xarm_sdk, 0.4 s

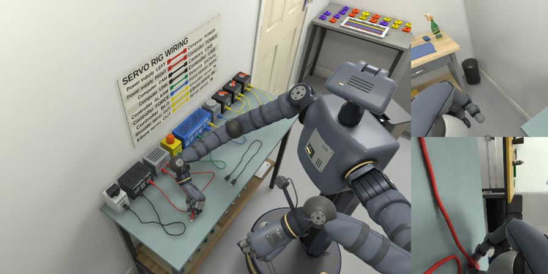R 581 -49 17, 36 57 -74, -84 54 0, 0, tips 14 36 124, 20 58 126, 6 44 71, -10 40 64, -21 40 57. L 499 262 382, 22 -41 -88, -91 -42 -3, 9, tips 16 -30 124, 15 -64 125, 6 -43 74, -10 -40 66, -22 -39 59. Base. Camera 704 581 1172, -18 -66 -73, -96 27 0
right.set_servo_cartesian([580.5, -49.4, 16.6, 179.7, 42.2, -122.9])
right.set_gripper_position(0)
right.move_thumb(14.4, 36.3, 124.2)
right.move_index(19.6, 57.8, 125.7)
right.move_middle(6.2, 43.9, 71.4)
right.move_ring(-9.8, 40.1, 63.7)
right.move_little(-20.8, 39.6, 57.5)
left.set_servo_cartesian([499.5, 261.6, 382.2, -178.1, -28.0, -66.0])
left.set_gripper_position(81)
left.move_thumb(15.6, -29.5, 123.9)
left.move_index(15.5, -64.1, 125.2)
left.move_middle(6.1, -43.1, 74.0)
left.move_ring(-10.0, -40.1, 65.9)
left.move_little(-21.6, -39.3, 59.4)
base.move(0.0, 0.0, 0.0)

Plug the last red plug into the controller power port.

right.set_servo_cartesian([579.9, -51.3, 24.6, 179.7, 41.9, -122.9])
right.move_thumb(16.9, 49.7, 119.1)
right.move_index(17.8, 44.9, 120.3)
right.move_middle(6.3, 44.0, 66.5)
right.move_ring(-9.7, 40.0, 58.9)
right.move_little(-20.5, 39.5, 53.6)
left.set_servo_cartesian([499.9, 261.3, 382.0, -178.1, -28.0, -66.0])
left.move_thumb(16.0, -30.0, 123.9)
left.move_index(15.4, -63.9, 125.1)
left.move_middle(5.9, -43.3, 73.6)
left.move_ring(-10.0, -40.0, 65.5)
left.move_little(-21.4, -39.2, 59.6)
